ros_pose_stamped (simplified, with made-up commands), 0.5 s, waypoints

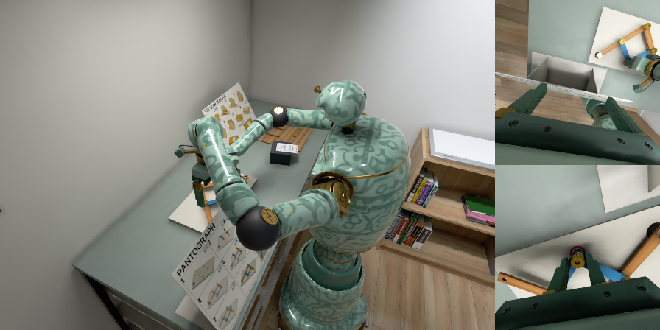R 495 93 62, 0 0 -100, 8 100 0, 31. L 417 343 345, 0 0 -100, 0 -100 0, 110. Base. Camera 61 849 937, 33 -71 -63, -90 -43 1
right_pose: {position: {x: 0.4952, y: 0.0934, z: 0.0625}, orientation: {x: -0.043, y: -0.999, z: 0.001, w: 0.001}}
right_gripper: {position: 0.0310}
left_pose: {position: {x: 0.4171, y: 0.3430, z: 0.3447}, orientation: {x: -1.000, y: 0.000, z: -0.002, w: 0.000}}
left_gripper: {position: 0.1100}
base: {forward: 0.0000, left: 0.0000, turn_left: 0.000}

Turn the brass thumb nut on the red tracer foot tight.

right_pose: {position: {x: 0.4955, y: 0.0936, z: 0.0623}, orientation: {x: 0.013, y: -1.000, z: 0.001, w: 0.001}}
right_gripper: {position: 0.0160}
left_pose: {position: {x: 0.4171, y: 0.3423, z: 0.3449}, orientation: {x: -1.000, y: 0.000, z: 0.000, w: 0.000}}
base: {forward: 0.0000, left: 0.0002, turn_left: 0.000}
